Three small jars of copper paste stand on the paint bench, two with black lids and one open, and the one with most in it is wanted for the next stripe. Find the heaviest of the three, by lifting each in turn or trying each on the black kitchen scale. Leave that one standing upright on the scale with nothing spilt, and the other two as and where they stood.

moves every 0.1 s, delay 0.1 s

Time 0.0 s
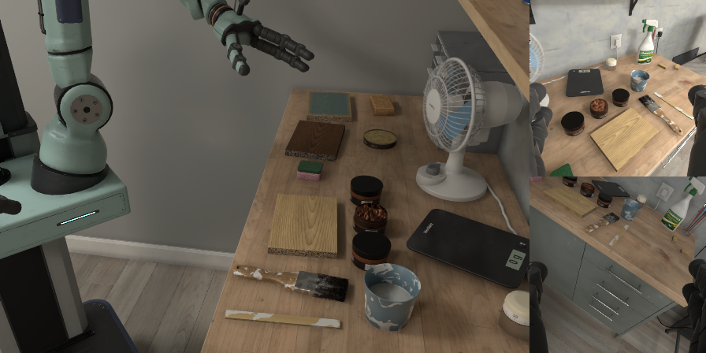C531 R402611395588546510526470408152t500408677i515590678m485590678e284520422 L505589508562532428428487432152t500592677i515409678m485409678e398514526

hold
L503500499501499501500t500496500i500504500m500504500
L507500497503498502500t500493500i500508500m500508500
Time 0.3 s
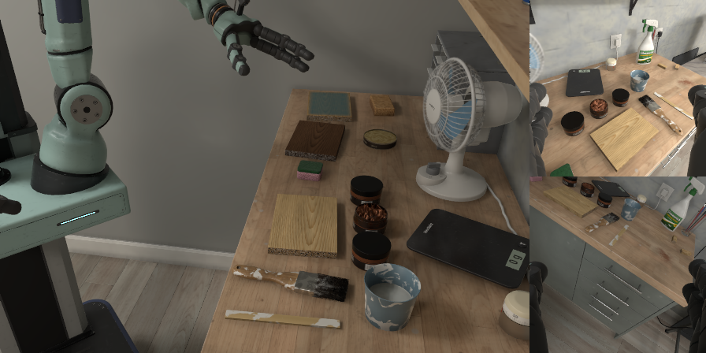C531 R402611395588546510526470408152t500408677i515590678m485590678e284520422 L505589507562533428428487432152t500592677i515409678m485409678e398514526

L514500494506497504500t500490500i500510500m500510500
L521501490508495506500t500489500i500510500m500510500
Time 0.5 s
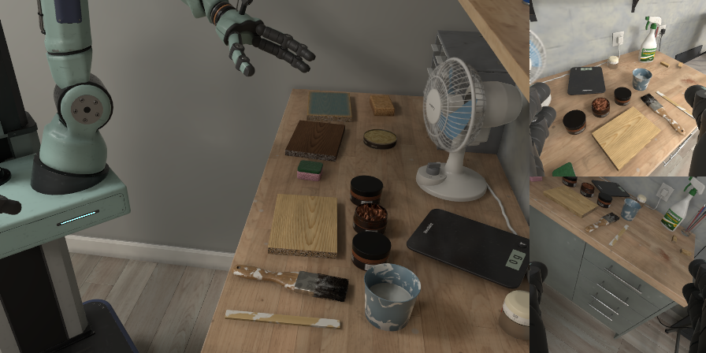C531 R402611395588546510526470408152t500408677i515590678m485590678e284520422 L506589507562535430429487431152t500588677i515414678m485414678e397514525

L527503488510492507500t500491500i500510500m500510500
L530505487512490508500t500493500i500511500m500511500
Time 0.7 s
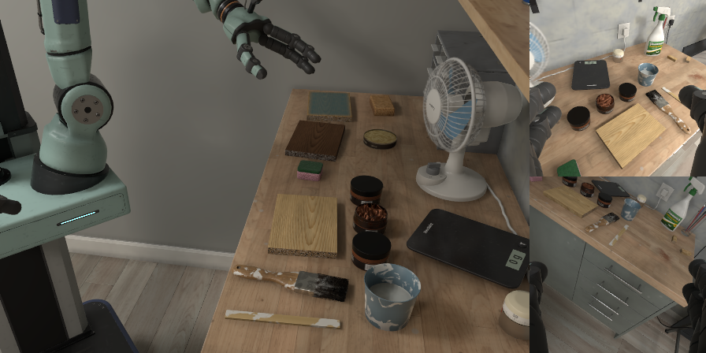C531 R402611395588546510526470408152t500408677i515590678m485590678e284520422 L512590505563543435433488427135t500580677i515422678m485422678e397514523

L532507487513489508500t500494500i500511500m500511500
L532509487512489508500t500494500i500511500m500511500
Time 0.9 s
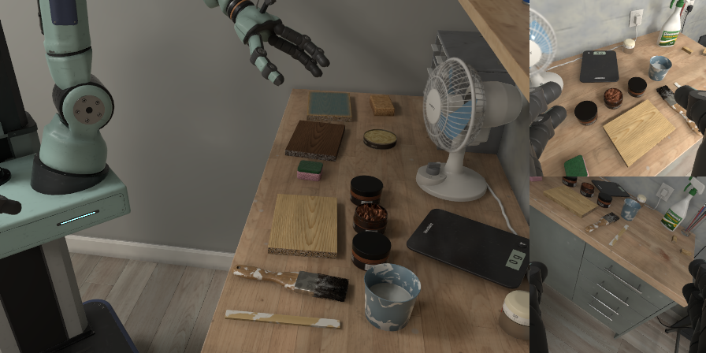C531 R402611395588546510526470408152t500408677i515590678m485590678e284520422 L519592502564553444439491422125t500575677i515428678m485428678e398514520

L530513489511488507500t500493500i500511500m500511500e516501482
L528517491510487506500t500493500i500511500m500511500
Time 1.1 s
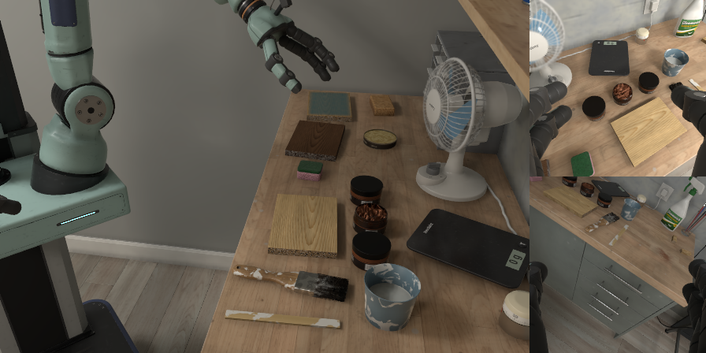C531 R402611395588546510526470408152t500408677i515590678m485590678e284520422 L526594500565561454445494416114t500572677i515435678m485435678e401514518

L525521492509486505500t500492500i500511500m500511500
L522526494508485504500t500492500i500504500m500504500
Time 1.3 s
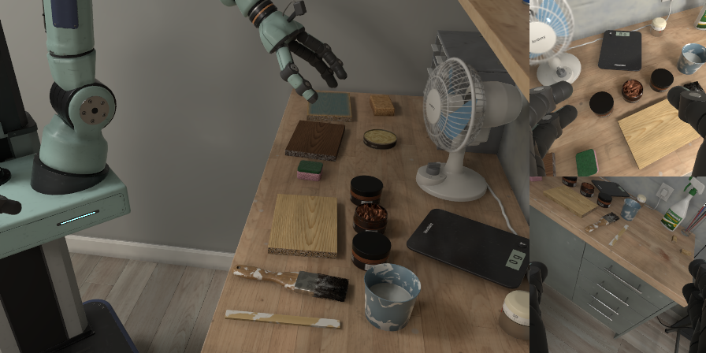C531 R402611394588546510526470408152t500408677i515590678m485590678e284520422 L531598498566566464454498411104t500567677i515441678m485441678e405514514

L518532498506484502500t500491500i500504500m500504500e521504492
L513538501504483500500t500491500e522504501
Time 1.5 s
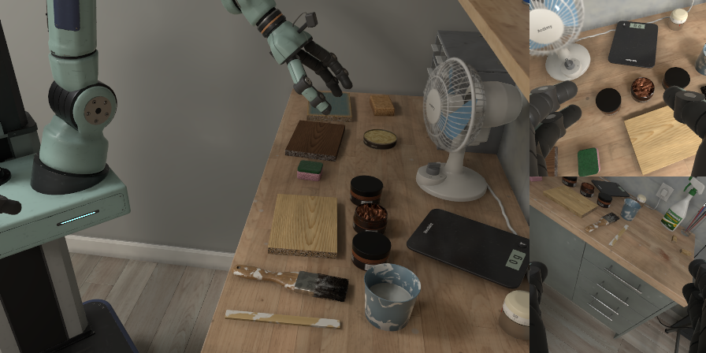C531 R402611395588546510526470408152t500408677i515590678m485590678e284520422 L536604497567570475464501407095t500562677i515445678m485445678e409515511

L508542504502484498500t500501500
L502539506501486497500t500502500
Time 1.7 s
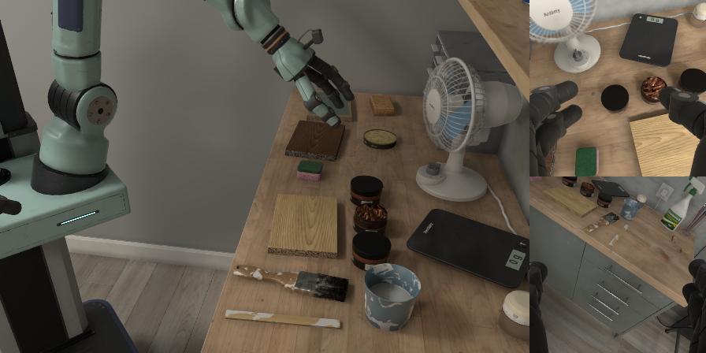C531 R402611394588546510526470408152t500408677i515590678m485590678e283520422 L538610498569570483473503404090t500558677i515446678m485446678e414516511

L497534507499489496500t500500499
L495531507499490496500t500495500
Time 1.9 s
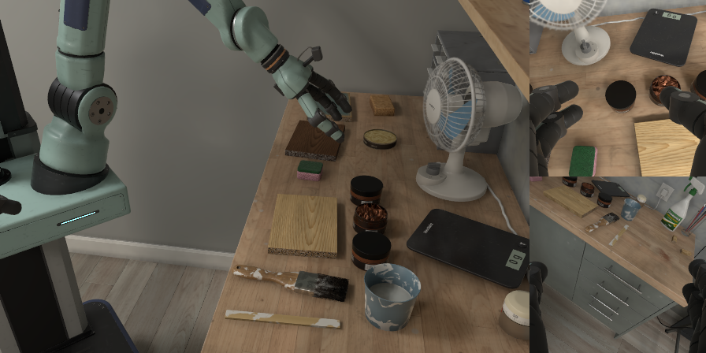C531 R402611394588546510526470408152t500408677i515590678m485590678e283520422 L539620500573568492485504401091t500560677i515447678m485447678e419517515

L494534508498490495500t500495500
L493534509498491494500i500503500m500503500
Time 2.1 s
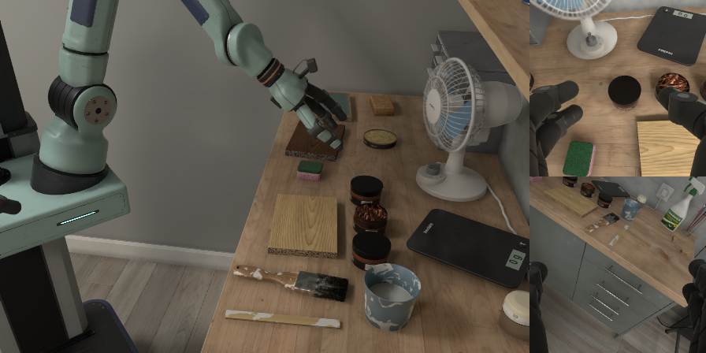C531 R402611395588546511527470408152t500408677i515590678m485590678e284520422 L538627501575566496492503400088t500557677i515447678m485447678e425519525

L493529507497492494500t500500499i500501500m500501500
L494521506498494496500t500499500i500501500m500501500
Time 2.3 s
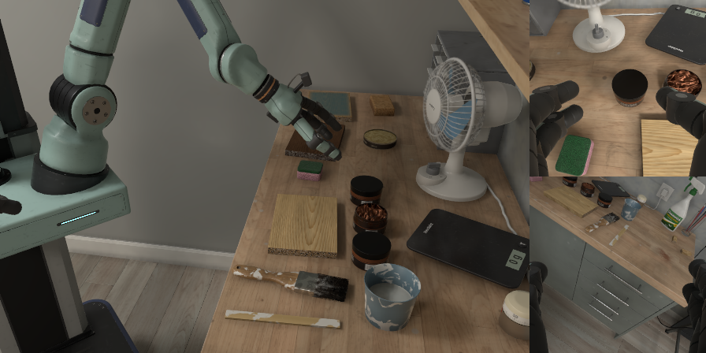C531 R402611395588546511527470408152t500408677i515590678m485590678e284520422 L537634503578563500499502400085t500555677i515448678m485448678e432522533

L496513504499496497500i500499500m500499500
Lt500499500
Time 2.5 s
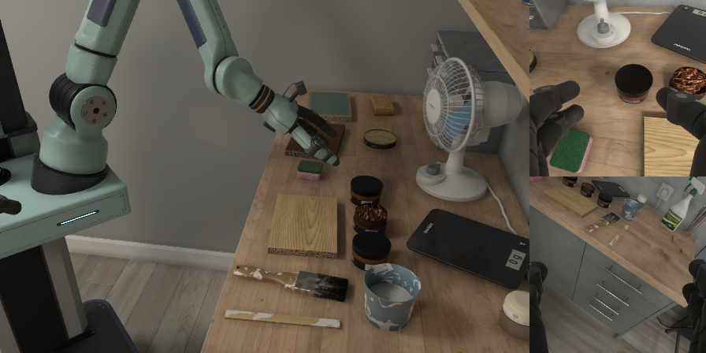C531 R402611395588546510527470408152t500408677i515590678m485590678e284520422 L536638504579561502503500400085t500555677i515448678m485448678e437526538

hold
hold
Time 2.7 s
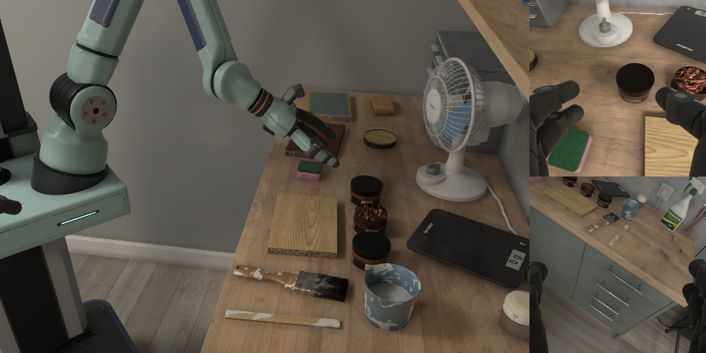C531 R402611395588546510526470408152t500408677i515590678m485590678e284520422 L535639504580560503504500400084t500554677i515448678m485448678e439527540

hold
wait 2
L500500501
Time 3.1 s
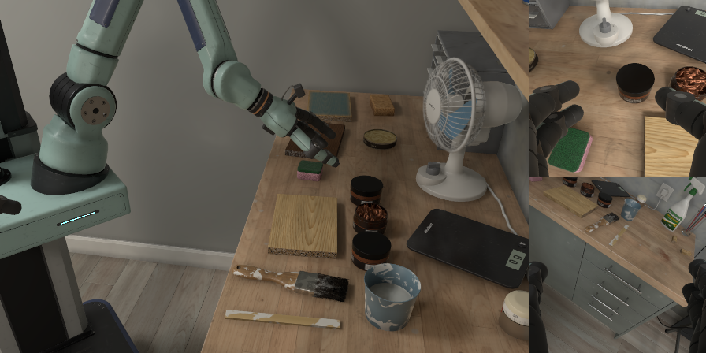C531 R402611395588546510526470408152t500408677i515590678m485590678e284520422 L535638504580560503503500400084t500554677i515448678m485448678e439527540

hold
hold
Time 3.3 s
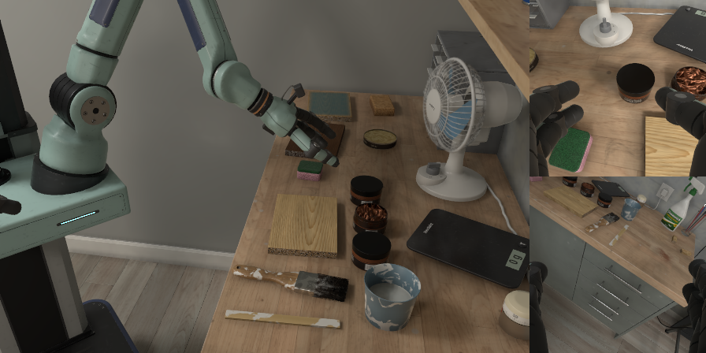C531 R402611395588546510526470408152t500408677i515590678m485590678e284520422 L535638505580560503504500400084t500554677i515448678m485448678e439527540

hold
L503504496500501500500
L507509491
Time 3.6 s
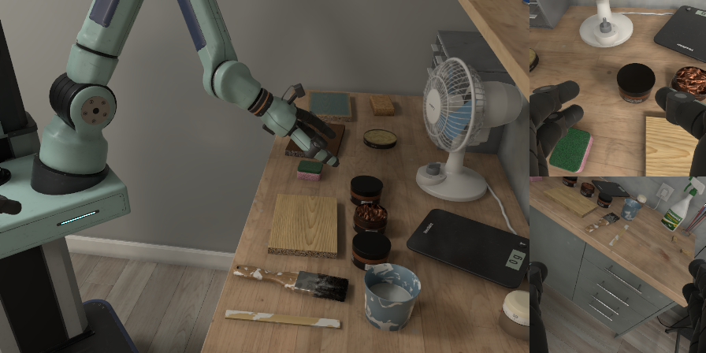C531 R402611395588546510526470408152t500408677i515590678m485590678e284520422 L535638505580560503504500400084t500554677i515448678m485448678e439527540

L513515485500502499500
L518519481500503498500
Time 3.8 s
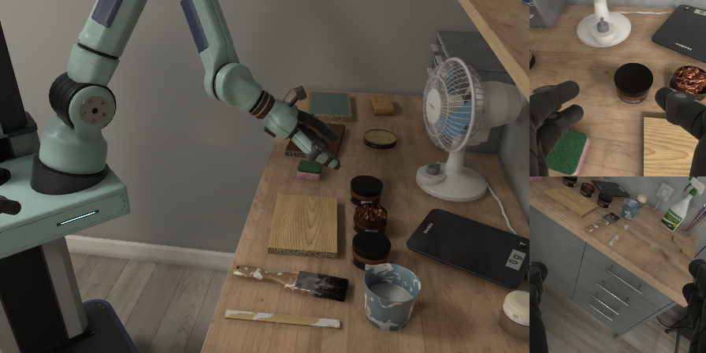C531 R402611394588546510526470408152t500408677i515590678m485590678e284520422 L536640504580560502503500400084t500554677i515448678m485448678e443530542

L521523485500502498500
L522525492
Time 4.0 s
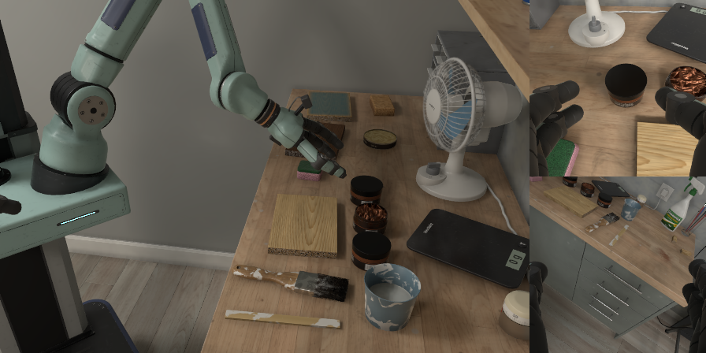C531 R402611395588546510526470408152t500408677i515590678m485590678e284520422 L539643500581559501501500400084t500554677i515448678m485448678e451536547

L522525497
L521524499
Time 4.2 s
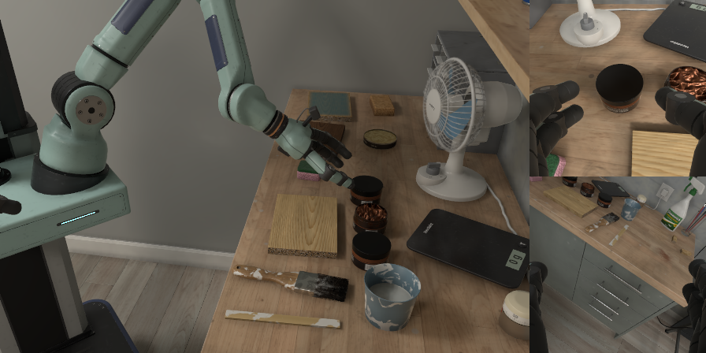C531 R402611395588546510526470408152t500408677i515590678m485590678e284520422 L544648497581558500500500400084t500554677i515448678m485448678e459544549

L518520500
L514515500
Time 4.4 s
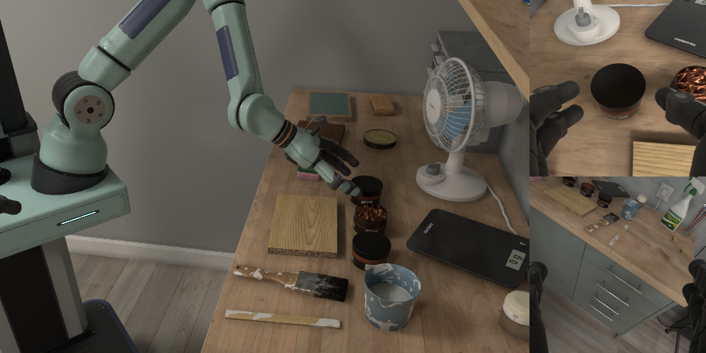C531 R402611395588546510526470408152t500408677i515590678m485590678e284520422 L549654497581558500500500400084t500554677i515448678m485448678e465550551

L510511500
L507509500
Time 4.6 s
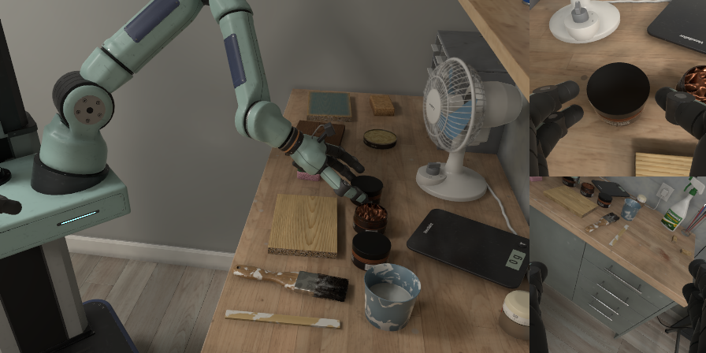C531 R402611395588546510526470408152t500408677i515590678m485590678e283520422 L553658497581558500500500400084t500554677i515448678m485448678e468554552

L505505500
hold
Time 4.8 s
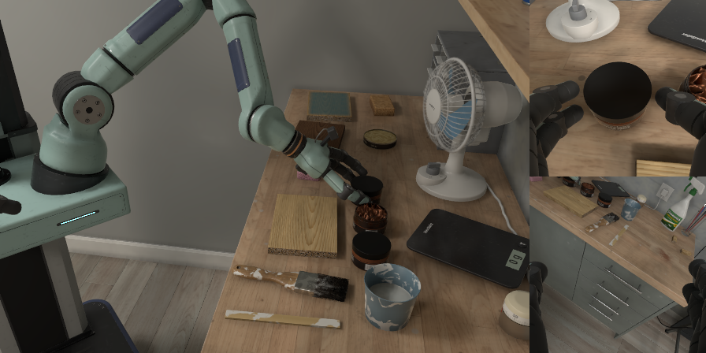C531 R402611395588546510526470408152t500408677i515590678m485590678e284520422 L555660497581558500500500400084t500554677i515448678m485448678e470557552

hold
Lt500498500i500501500m500501500
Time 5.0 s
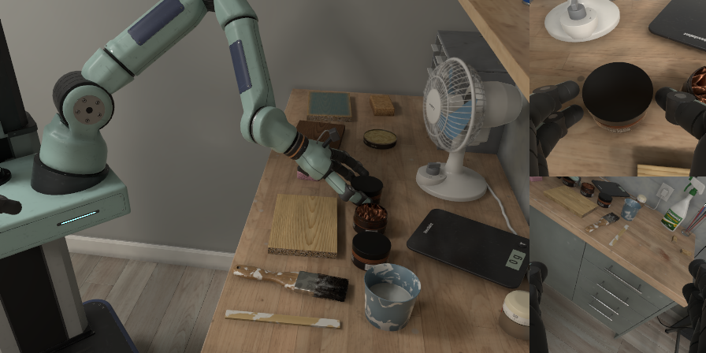C531 R402611395588546510526470408152t500408677i515590678m485590678e284520422 L556661497581558500500500400084t500554677i515448678m485448678e470557552

Lt500495500i500505500m500505500
Lt500491500i500508500m500508500
Lt500489500i500511500m500511500
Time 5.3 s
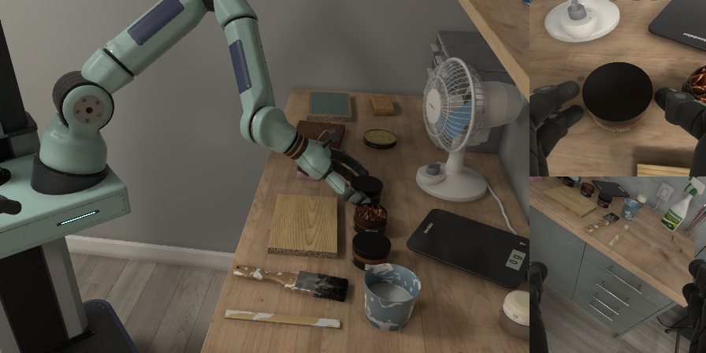C531 R402611395588546510526470408152t500408677i515590678m485590678e284520422 L556661497581558500500500400082t500553677i515448678m485448678e470557552

Lt500489500i500512500m500512500
Lt500499500i500502500m500501500
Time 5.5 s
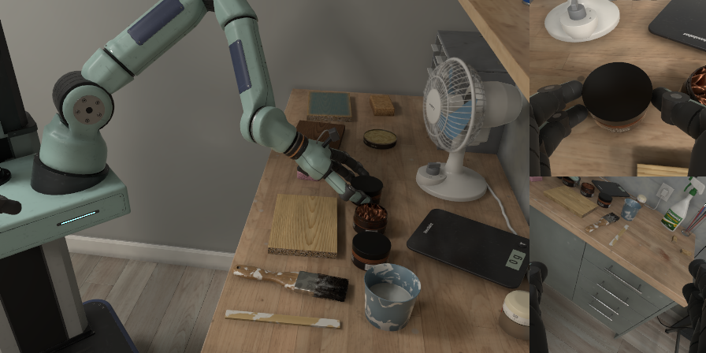C531 R402611395588546510526470408152t500408677i515590678m485590678e284520422 L556661497581558500500500400071t500547677i515453678m485454678e470557552

Lt500494499i500506499m500502499
Lt500488497i500510498m500505498
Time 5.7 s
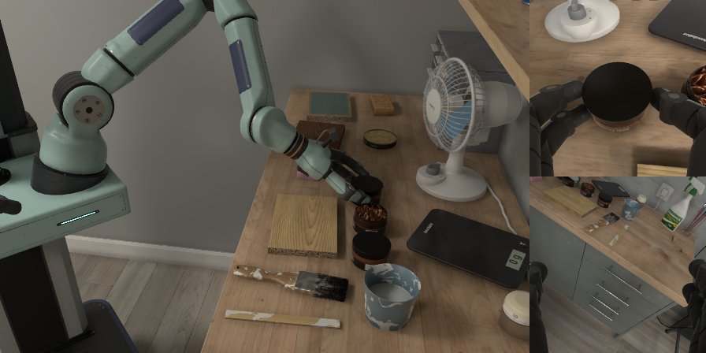C531 R402611395588546510526470408152t500408677i515590678m485590678e284520422 L556661497581558500500500400069t500547677i515454679m485457679e470557552

L500499500t500486497i500511498m500508498
L500495500t500485498i500514498m500510499
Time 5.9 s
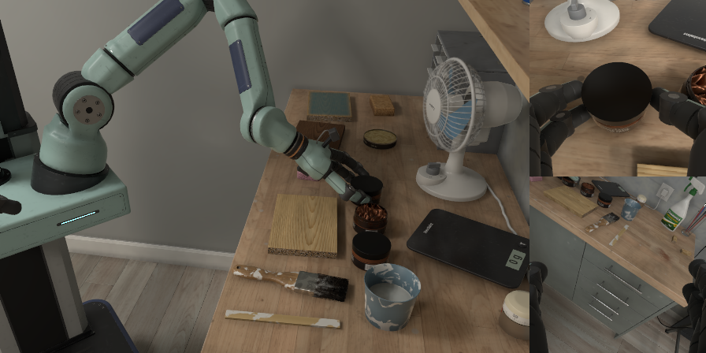C531 R402611395588546510526470408152t500408677i515590678m485590678e284520422 L556661497581558500500500400067t500545676i515454678m485458678e470557552

L500489500i500515498m500510499
L499480500t500486498
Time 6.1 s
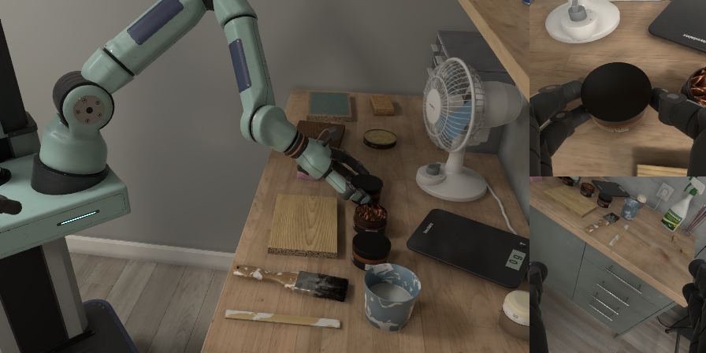C531 R402611395588546510527470408152t500408677i515590678m485590678e284520422 L556660497581558500500500400066t500545676i515454678m485458678e470557552

L499473500e484479497
L499475500e484481497
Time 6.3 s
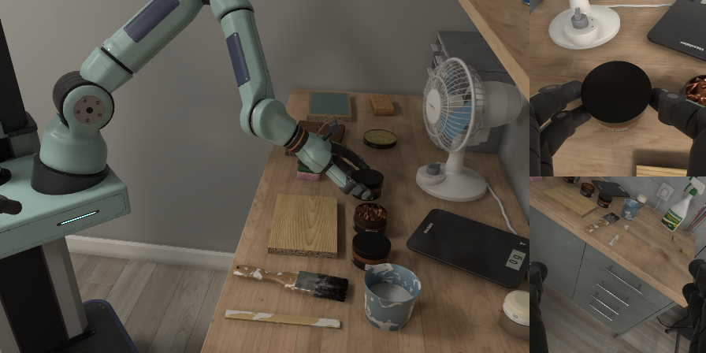C531 R402611395588546510526470408152t500408677i515590678m485590678e284520422 L555655497581558500500500400066t500544676i515454678m485459678e467553551

L500481500
L501489499
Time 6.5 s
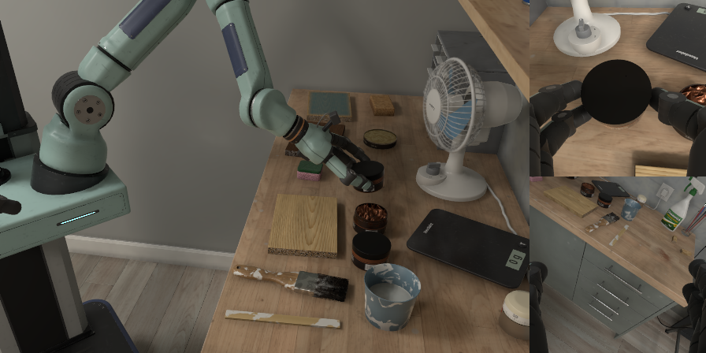C531 R402611395588546510526470408152t500408677i515590678m485590678e284520422 L555650497581558500500500400065t500544676i515454678m485460678e464549551

hold
hold
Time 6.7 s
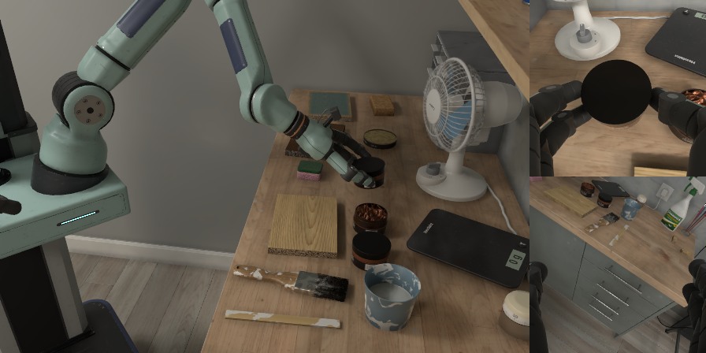C531 R402611394588546510526470408152t500408677i515590678m485590678e284520422 L555648497581558500500500400065t500544676i515454678m485460678e462547550

hold
L504495495
L510491489500501499500
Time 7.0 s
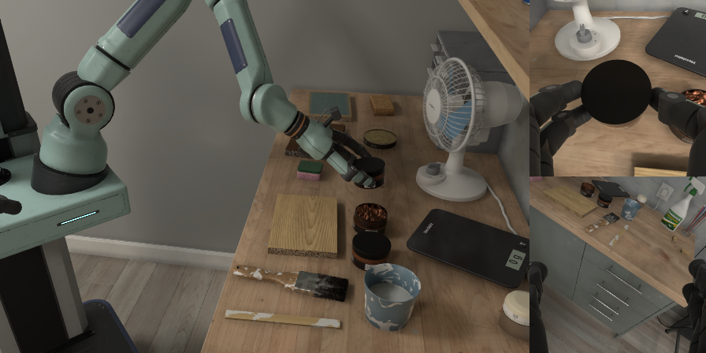C531 R402611395588546510527470408152t500408677i515590678m485590678e284520422 L556648497581558500500500400065t500544676i515454678m485460678e462547550

L520490479500502499500
L528493471500503500500
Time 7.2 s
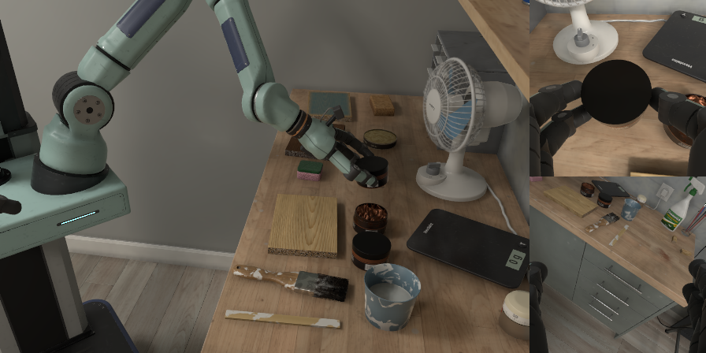C531 R402611395588546510526470408152t500408677i515590678m485590678e284520422 L558646495582558500500500400065t500544676i515454678m485460678e463547549

L534496464500504500500e524521489
L537498461500505500500e527527488
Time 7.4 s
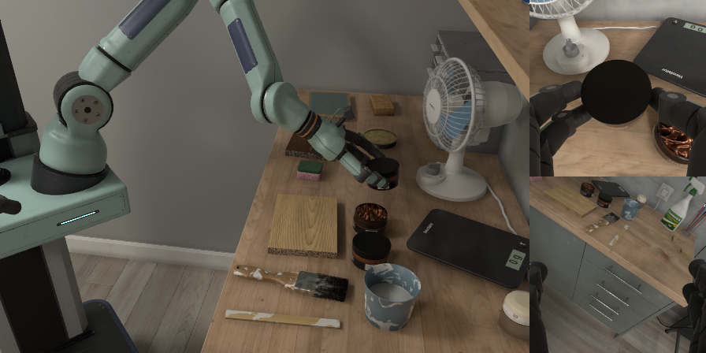C531 R402611395588546510526470408152t500408677i515590678m485590678e283520422 L564645489582558498498500400065t500544676i515454678m485460678e466549546

L538499460500505500500e527528485
L538499459500505500500e525528481
